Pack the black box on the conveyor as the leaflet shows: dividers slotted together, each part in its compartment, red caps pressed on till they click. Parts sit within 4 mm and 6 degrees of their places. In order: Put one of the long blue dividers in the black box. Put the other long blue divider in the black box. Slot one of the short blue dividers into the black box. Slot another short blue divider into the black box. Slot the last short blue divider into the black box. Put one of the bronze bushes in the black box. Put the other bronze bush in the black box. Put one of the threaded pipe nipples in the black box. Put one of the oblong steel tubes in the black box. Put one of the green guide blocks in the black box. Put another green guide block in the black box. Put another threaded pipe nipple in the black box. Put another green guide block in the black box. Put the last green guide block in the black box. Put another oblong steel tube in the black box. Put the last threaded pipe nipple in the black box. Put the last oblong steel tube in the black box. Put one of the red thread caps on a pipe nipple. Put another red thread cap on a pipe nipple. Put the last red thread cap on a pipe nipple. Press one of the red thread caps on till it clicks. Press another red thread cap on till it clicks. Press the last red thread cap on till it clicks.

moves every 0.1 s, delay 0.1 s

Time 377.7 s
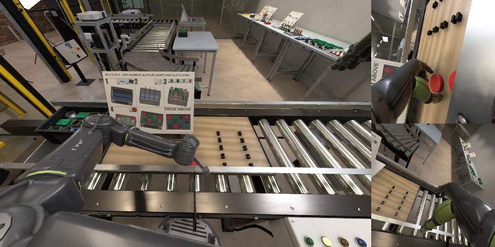C547 R588530310500600500519500598096t515488623i521606624m504606625r487607622l472604602e624523237 L500638333467591525439499421044t515494625i515413626m507456574r490460566l479461560e426580318 E510547

hold
Lt500497500i500504500
Lt500497500i500504500
Lt500497500i500505500
Li500505500
Lt500497500i500505500
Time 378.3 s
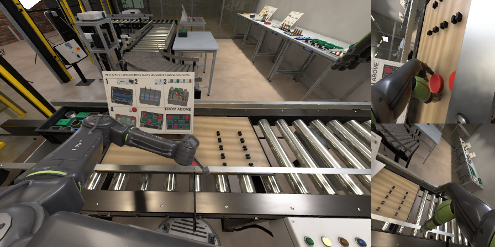C547 R588530310500600500519500598096t515488623i521606624m504606625r487607622l472604602e624523237 L500638333467591525439500421038t515490625i515418626m507456574r490460566l479461560e426580318 E510547

Lt500497500i500505500
Lt500496500i500506500
Lt501497500i501504500
Lt501493499i501507499m500500498r500500497l500499498
Lt501488499i501511498m500500497l501500497
Lm500500497r500500497l501499497
Lt500487499i501513498m500500497r500500497l501499497
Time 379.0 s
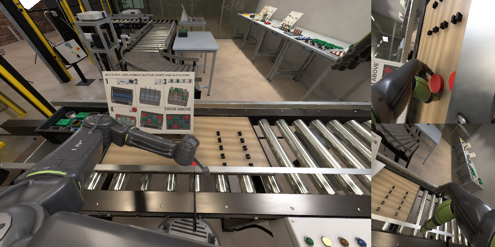C547 R588530310500600500519500598096t515488623i521606624m504606625r487607622l472604602e624523237 L500638333467591525439500421032t515488624i515424626m507456572r490460564l478461558e426580318 E510547

Lm500500497r500500497
Lm500500497r500500497l500500498
Lm500500497r500500497l500500498
hold
L499497499m500500497r500499497l500499498
L499494499
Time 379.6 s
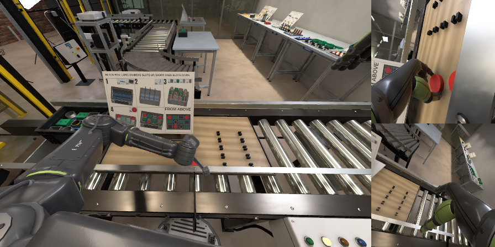C547 R588530310500600500519500598096t515488623i521606624m504606625r487607622l472604602e624523237 L500638333467591525439500421032t515487625i515424625m507456567r490460559l479460554e426580318 E510547

L499484499m500500497l500499498
L499473500
L499460500m500499498r500499499
L496454500500499500500e499476506
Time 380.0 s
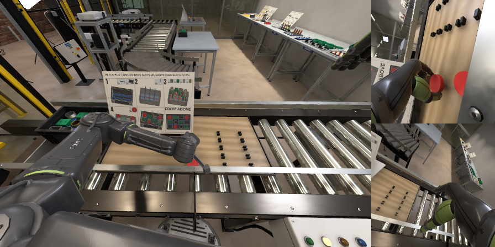C547 R588530310500600500519500598096t515488623i521606624m504606625r487607622l472604602e624523237 L500631333467591525439500421032t515487625i515424625m507456564r490459557l478459552e426577319 E510547

L489454503500496500500e494473505
L479460507500493500500r499499499
L466468512499490500500
L457475516499487500500
